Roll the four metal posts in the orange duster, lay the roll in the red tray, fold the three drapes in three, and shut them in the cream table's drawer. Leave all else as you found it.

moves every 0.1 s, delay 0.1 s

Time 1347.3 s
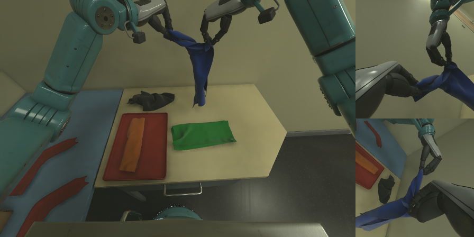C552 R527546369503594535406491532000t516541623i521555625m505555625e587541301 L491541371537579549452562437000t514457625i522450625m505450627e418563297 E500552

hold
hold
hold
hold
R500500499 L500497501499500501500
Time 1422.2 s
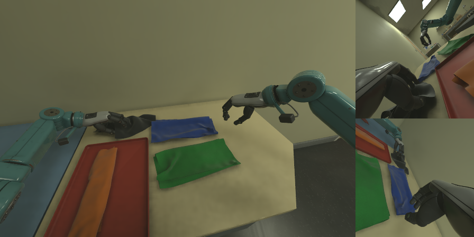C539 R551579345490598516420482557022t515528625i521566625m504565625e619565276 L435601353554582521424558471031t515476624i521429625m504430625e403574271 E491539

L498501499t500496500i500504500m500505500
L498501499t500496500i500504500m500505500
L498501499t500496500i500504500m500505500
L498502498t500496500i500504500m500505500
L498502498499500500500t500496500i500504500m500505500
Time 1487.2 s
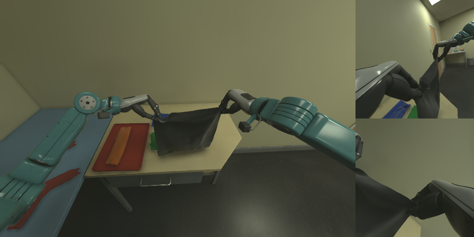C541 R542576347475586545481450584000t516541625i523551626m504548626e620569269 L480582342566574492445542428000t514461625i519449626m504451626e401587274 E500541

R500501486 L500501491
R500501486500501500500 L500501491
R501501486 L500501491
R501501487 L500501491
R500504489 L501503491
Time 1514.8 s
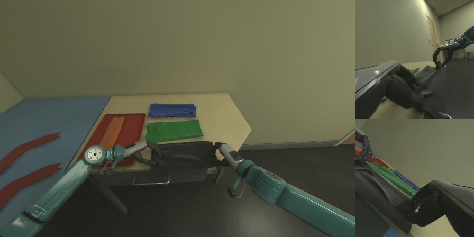C541 R540624328471585543478450584021t515529624i521565625m504564625e617590243 L476624324566574493445542428021t515471624i521436625m504435625e400602248 E500541

R499500493 L499500493
R499500493 L499500492
R500501492 L498500492
R500501492 L498500493
R499500492 L498499493
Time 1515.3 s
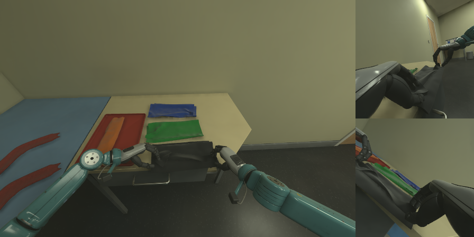C541 R539625324471585543478450584021t515529624i521565625m504564625e618591240 L475624321566574493445542428021t515471624i521436625m504435625e398602244 E500541

R499499493 L498499492
R500499493 L497498491
R500499492 L497497491
R500498492 L496497492
R501497493 L496497492
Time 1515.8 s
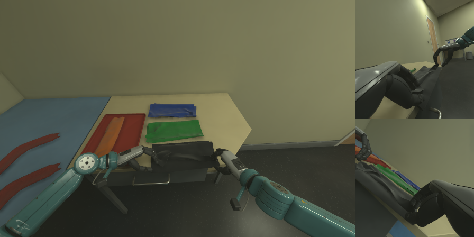C541 R539624320471585543478450584021t515529624i521565625m504564625e618590237 L473623316566574493445542428021t515471624i521436625m504435625e395601240 E500541

R501494494e505494499 L496493493
R502490495e507491501 L496490494
R503486496 L495487495
R504484497 L494486496
R505483498 L494485496
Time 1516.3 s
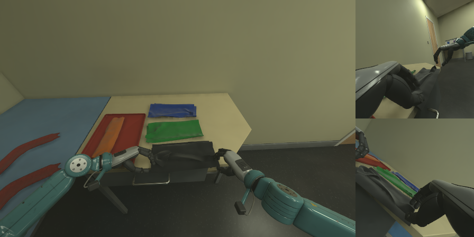C541 R541618318471585543478450584021t515529624i521565625m504564625e622586237 L471618313566574493445542428021t515471624i521436625m504435625e391598238 E500541

R505484498 L495485496
R503487498 L496488497
R502491498 L497491498
R501495500
hold
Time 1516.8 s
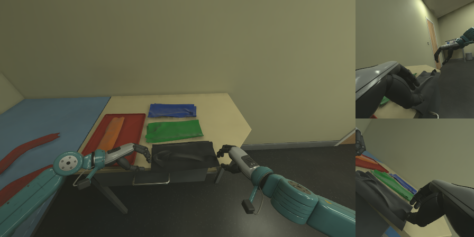C541 R542612317471585543478450584021t515529624i521565625m504564625e625582238 L469612312566574493445542428021t515471624i521436625m504435625e388596237 E500541

R500500500
hold
Rt500498500i500502500m500503500 Lt500504500i500496500m500496500
R500500501499501500500t500495500i500506500m500506500 L501501501501499501500t500509500i500490500m500490500
R499501503 L503502502503499502500t500509500
R499501505497502499500t500496500 L505504502506498503500
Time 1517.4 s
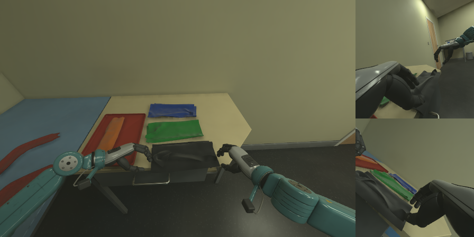C541 R542612317471586543479451584029t515525624i521569625m504569625e624582238 L470613312565575495445543428035t515478624i521428625m504428625e389596237 E500541

R499502506496503498500 L507505503508497504500
R499502507495504497500 L508507504508496505500
R498502507495504497500 L509508505509495505500
R498502508495504497500 L509508504509495505500
R498502508495504497500 L509507504509495505500
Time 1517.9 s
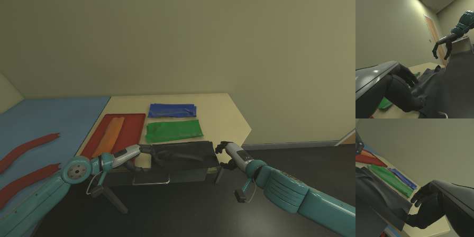C541 R542614321478590537483459590032t515524624i521571625m504570625e620586244 L473617315558580511446549431040t515481624i521426625m504425625e392599236 E500541

R498502508494504497500 L509507504509495505500
R498502507494504497500 L509507504509495505500
R498502507495504497500 L509507505509495505500
R498503508495504497500 L509508504509495505500
R499503508495503498500 L509508504509495505500
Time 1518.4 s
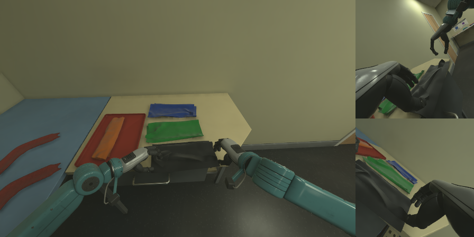C541 R541615325485595529488469594032t515524624i521571625m504570625e614589252 L478621318549582530447555435040t515481624i521426625m504425625e399605232 E500541

R499504506495503498500 L508507504507495504500
R499504504496502498500 L506505504505497503500
R499506504497502498500 L504504504
R499507503498501498500 L503503503501499500500
R499507502498501498500 L503502503
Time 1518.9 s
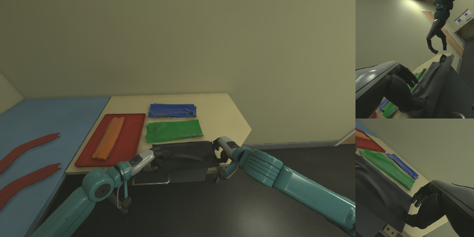C541 R540618327490597522490477597032t515524624i521571625m504570625e611591256 L481623321544581539448558437040t515481624i521426625m504425625e406609230 E500541

R500507502498501498500 L503502503
R499507502 L503502503
R499505502499501499500 L502501502
R500503501 L501500501
hold
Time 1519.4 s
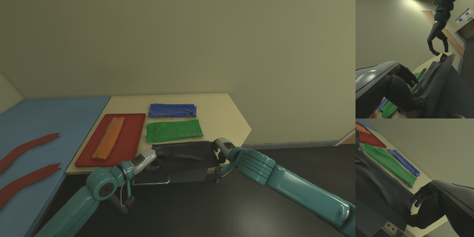C541 R540621328493598520491479597032t515524624i521571625m504570625e609592257 L482624322544581539448558437040t515481624i521426625m504425625e407610231 E500541

R500501500
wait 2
L499500501
L498500502
R500501500 L497500503500500501500
R500502500e502498502 L496500503
